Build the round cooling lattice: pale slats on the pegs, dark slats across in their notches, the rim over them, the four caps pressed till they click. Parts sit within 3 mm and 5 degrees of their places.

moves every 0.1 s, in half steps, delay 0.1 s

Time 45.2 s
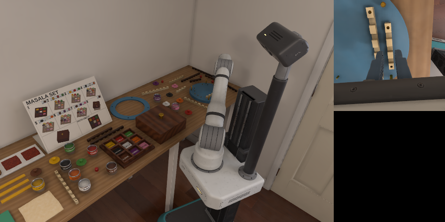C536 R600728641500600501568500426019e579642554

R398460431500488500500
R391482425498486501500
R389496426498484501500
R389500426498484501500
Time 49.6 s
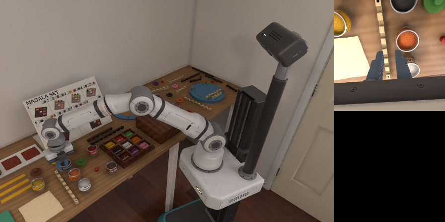C536 R388728440501600500575500566019e476641456

R494514496
hold
R500500500
hold
R502502499
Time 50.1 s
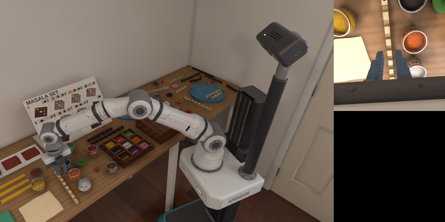C536 R387730439500600501575500566019e475642455

R504512498
R504528494
R508554488
R509572485
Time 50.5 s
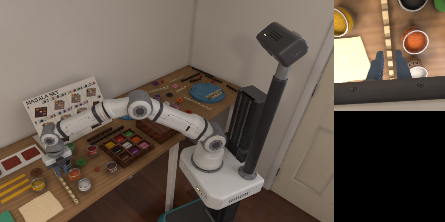C536 R388734438500600500575500566019e474644454

R510574487
R507562491497498499500
R503544497
R500526500500500500500
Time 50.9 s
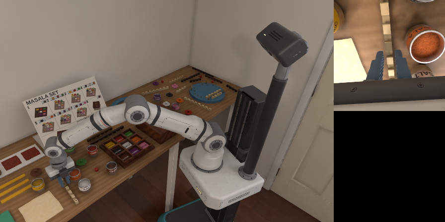C536 R390748436501600500574500567019e472649453

R500512500
hold
hold
R501498502500500500481
